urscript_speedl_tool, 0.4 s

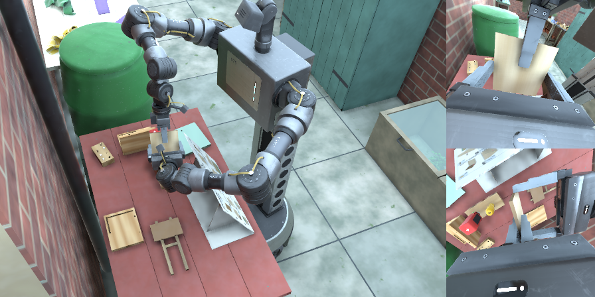R -178 1218 1105, 4 97 -25, 17 -26 -95, 5. L -176 1241 1087, -17 26 95, 98 0 18, 105. Base. Camera 1576, 3 75 66, 100 -4 0

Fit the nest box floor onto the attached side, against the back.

speedl(in_tool([0.000, 0.000, 0.000, 0.00, 0.00, 0.00]), a=5) # right
rq_move(253) # right
speedl(in_tool([-0.001, 0.000, 0.000, 0.00, 0.00, 0.00]), a=5) # left
rq_move(0) # left
set_base([0.000, 0.000, 0.000])
